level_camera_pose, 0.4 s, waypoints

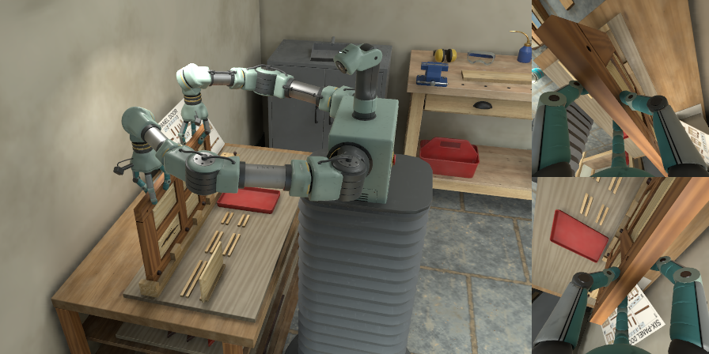R -267 862 1622, 0 100 0, -97 0 26, 52, tips 0 -9 146, 39 26 147, -39 27 147. L -371 863 1297, 0 100 0, -96 0 27, 52, tips 0 7 145, 38 -29 147, -39 -28 147. Base. Camera 2012, -1 53 85, 100 3 0
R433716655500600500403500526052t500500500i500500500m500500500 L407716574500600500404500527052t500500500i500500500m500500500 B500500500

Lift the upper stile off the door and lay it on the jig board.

R434712655500600501403500526037t500510495i500494499m500495500 L407712574501600500404501527038t500488494i500507500m501507500 B500500499
